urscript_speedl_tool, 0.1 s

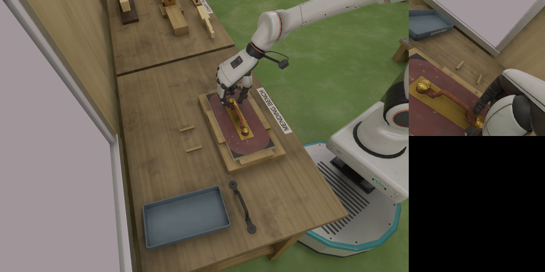R 57 674 631, 1 100 0, -96 1 -30, 15, tips 21 42 176, 21 93 178, 9 62 105, -14 57 94, -31 56 85. Base. Camera 754, -7 81 58, 100 8 0

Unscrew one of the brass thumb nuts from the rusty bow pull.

speedl(in_tool([-0.054, 0.077, 0.004, 0.00, 0.00, 0.00]), a=5)
rq_move(229)
set_thumb([0.000, 0.000, 0.000])
set_index([0.000, 0.000, 0.000])
set_middle([0.000, 0.000, 0.000])
set_ring([0.000, 0.000, 0.000])
set_little([0.000, 0.000, 0.000])
set_base([0.000, 0.000, 0.00])
